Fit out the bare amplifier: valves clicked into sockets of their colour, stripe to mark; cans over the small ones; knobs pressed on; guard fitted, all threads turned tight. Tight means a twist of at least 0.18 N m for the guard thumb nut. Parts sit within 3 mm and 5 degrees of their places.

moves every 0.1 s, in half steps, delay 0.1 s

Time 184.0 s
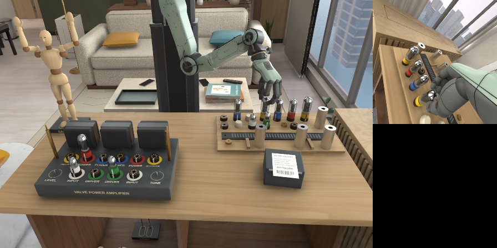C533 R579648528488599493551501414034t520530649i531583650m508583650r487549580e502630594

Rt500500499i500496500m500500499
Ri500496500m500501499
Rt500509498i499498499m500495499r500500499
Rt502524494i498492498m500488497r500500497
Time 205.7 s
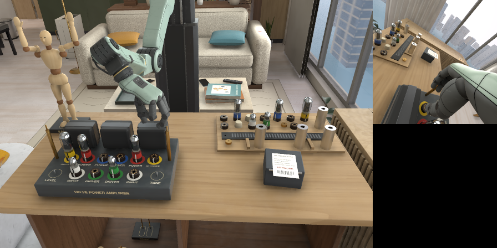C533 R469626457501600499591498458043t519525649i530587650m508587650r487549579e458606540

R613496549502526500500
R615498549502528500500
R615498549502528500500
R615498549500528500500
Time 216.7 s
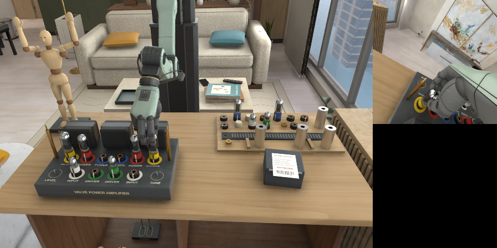C533 R466637447499600496476496403026t519535648i532580649m507581649r487551568e473620556

R502502500
R502494500
R500492502
hold
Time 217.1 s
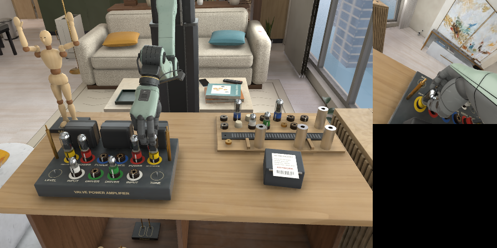C533 R466637447500600498476498403026t519535648i532580649m508581649r487551568e473619555

hold
R502496502t502520495i498490498m500490497
R502498500t499500500i500499500m500499500
Rt500499500i500501500m500501500
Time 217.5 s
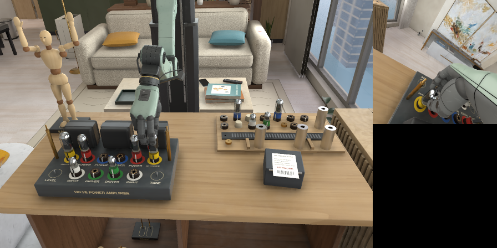C533 R466637447499600498476498403027t519534648i532580650m508581650r487551568e473619555

R500500502
Rt500500499i500501499m500501499
Ri500501500
R500496500t500498500i500503500m500502500
R500476500m500502500
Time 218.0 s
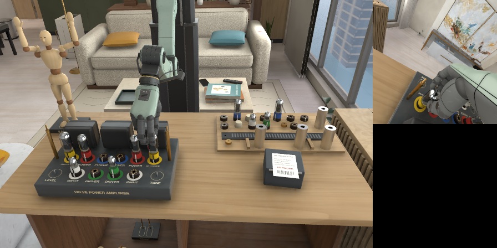C533 R466637447500600498477498403032t519532648i532583650m507584650r487551568e473619555

R503452506i500501500m500502500
R517442523500502500500t500498500i500499500m500501500r500499502
R535442544500504500500t501498500i499498500m500499500r500499506
R563452561i499499500r500497508
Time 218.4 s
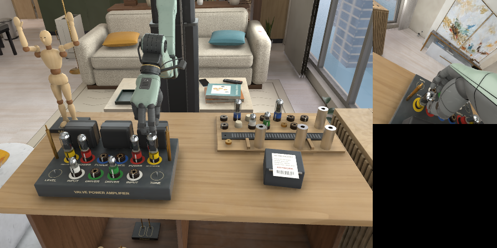C533 R469626450500600497475497403036t519530648i532584650m507586650r487551569e473618553

R589466568502502500500t501499501m501498500r500498508
R605484569
R613494566r500500503
R616502563504498499500r500500502
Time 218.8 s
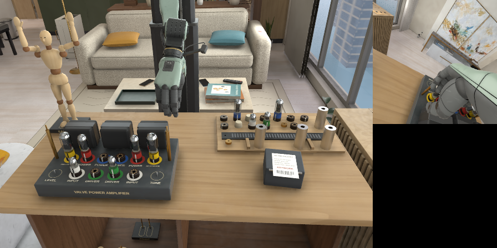C533 R488620465500600497474497403036t519529649i531583650m508584650r487548578e481621558

R616504563
R615508565
R615510565
R615512565504498497500
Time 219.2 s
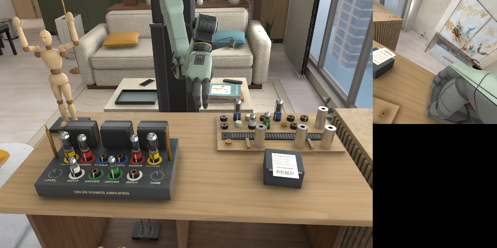C533 R513621478500600498475498403036t520529649i531583650m508584650r487548580e492624566

R613514566
R613516566502496500500
R613518566
R611518566500498498500
